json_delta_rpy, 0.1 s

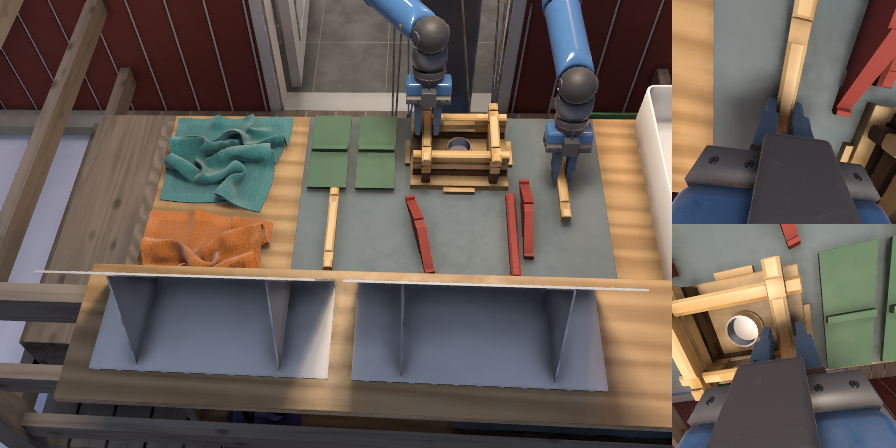R 388 -64 122, 26 0 -97, 0 -100 0, 29. L 452 236 42, 26 0 -96, 0 -100 0, 19. Base. Camera 1501 -99 1366, -56 -10 -82, -7 99 -7

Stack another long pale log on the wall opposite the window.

{"right": {"position": {"x": 1.3, "y": -1.8, "z": 10.6}}, "left": {"position": {"x": 0.4, "y": -4.2, "z": 12.4}, "rotation": {"roll": 0.0, "pitch": -0.1, "yaw": -2.0}, "grip": 0.00}}
